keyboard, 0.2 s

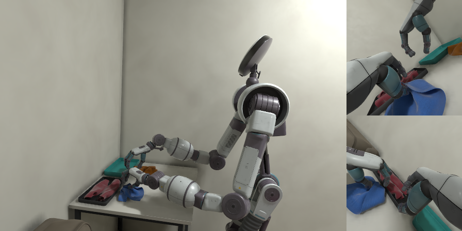R -234 580 1495, -29 95 -13, -87 -32 -38, 44, tips 21 26 153, 30 90 155, 6 91 155. L -242 638 1379, -54 76 35, 64 65 -42, 29, tips 21 -33 153, 30 -82 154, 6 -82 155. Base. Camera 704, 1 14 99, 100 -6 0

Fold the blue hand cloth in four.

R> x1 L> d2 f2 s1 x7 thumb 0 -1 0 index 0 2 0 middle 0 2 0
